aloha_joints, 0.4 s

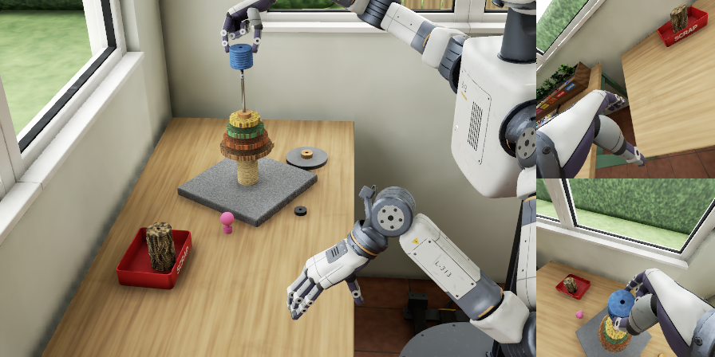R joints 106 70 -78 93 92 -72 48, 592 -353 408, 11 46 -88, 97 -23 0, 34, tips 15 13 124, 15 80 125, 6 45 62, -10 42 56, -22 41 51. L joints 19 46 -3 126 42 -96 27, 492 320 161, 0 0 -100, -100 0 0, 96, tips 15 12 123, 21 -106 124, 4 -106 125, -13 -107 122, -28 -104 102. Torso joints 606. Base. Camera 658 1204 958, -7 -86 -51, -99 10 -3
[0.325, 0.795, -0.053, 2.193, 0.725, -1.673, 0.464, 1.00, 0.015, 0.012, 0.123, 0.021, -0.106, 0.124, 0.004, -0.106, 0.125, -0.013, -0.107, 0.122, -0.028, -0.104, 0.102, 1.854, 1.213, -1.366, 1.621, 1.611, -1.249, 0.843, 0.36, 0.015, 0.013, 0.124, 0.015, 0.080, 0.125, 0.006, 0.045, 0.062, -0.010, 0.042, 0.056, -0.022, 0.041, 0.051, 0.606, 0.000, 0.000, 0.000]

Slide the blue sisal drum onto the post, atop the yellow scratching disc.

[0.325, 0.795, -0.052, 2.193, 0.725, -1.673, 0.465, 1.00, 0.015, 0.012, 0.123, 0.021, -0.106, 0.124, 0.004, -0.106, 0.125, -0.013, -0.107, 0.122, -0.028, -0.104, 0.102, 1.834, 1.225, -1.370, 1.637, 1.605, -1.228, 0.845, 0.20, 0.017, 0.041, 0.119, 0.018, 0.053, 0.119, 0.006, 0.045, 0.063, -0.011, 0.042, 0.057, -0.021, 0.040, 0.052, 0.606, 0.000, 0.000, 0.000]
